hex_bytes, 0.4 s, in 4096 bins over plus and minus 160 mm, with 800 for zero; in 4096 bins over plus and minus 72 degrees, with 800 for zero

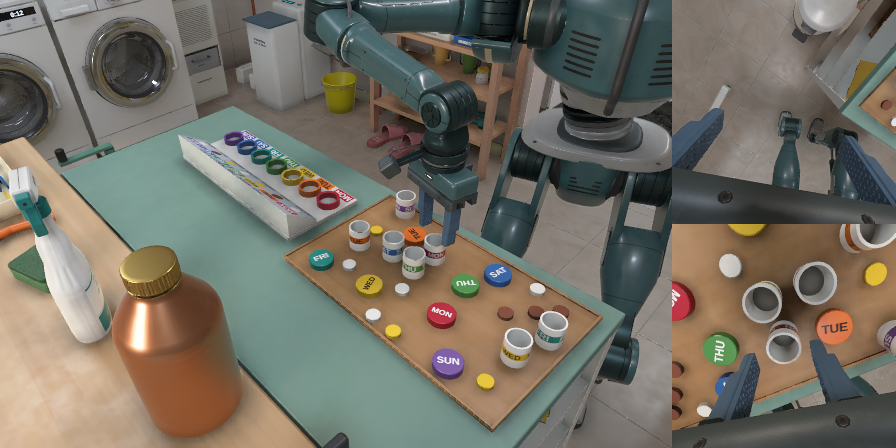R 137 523 645, 0 100 0, -47 0 88, 49. L 516 361 411, 0 100 0, -89 0 45, 110. Base. Camera 596, -3 62 79, 100 5 0

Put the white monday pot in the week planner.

80A7F48A18008008008CE800800800800800800000800800800
